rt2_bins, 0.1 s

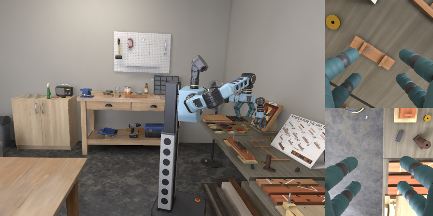R 390 -249 348, 0 0 -100, 95 30 0, 50, tips 19 -33 131, 19 33 131, -19 33 131, -19 -33 131. L 604 310 131, 11 -9 -99, -58 -81 2, 48, tips 19 32 131, 19 -32 131, -19 -32 131, -19 32 131. Base. Camera 215 -1669 660, -23 95 -21, 97 24 4

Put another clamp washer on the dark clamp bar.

0 128 128 128 128 128 128 141 128 128 128 128 128 128 128 128 128 128 128 128 132 132 119 128 128 161 145 128 128 128 128 128 128 128 128 128 128 128 128 128 128 128
